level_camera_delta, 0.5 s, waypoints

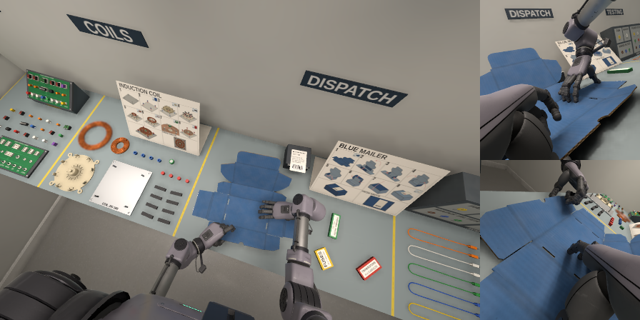R 187 934 67, 3 100 -3, -100 3 9, 96, tips 16 -38 107, 29 135 102, 5 138 100, -19 134 101, -45 124 83. L -49 906 -12, 55 83 5, -55 41 -73, 30, tips 15 -15 109, 24 -77 110, 5 -44 75, -11 -40 66, -27 -38 60. Base. Camera 1788, 0 93 36, 100 0 0

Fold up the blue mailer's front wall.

R499510498498502493500t499500500i499495504m500488513r500498502l500501498 L508479507500517503497t501498499i500500500m500500500r500500500l500500500 B500500500
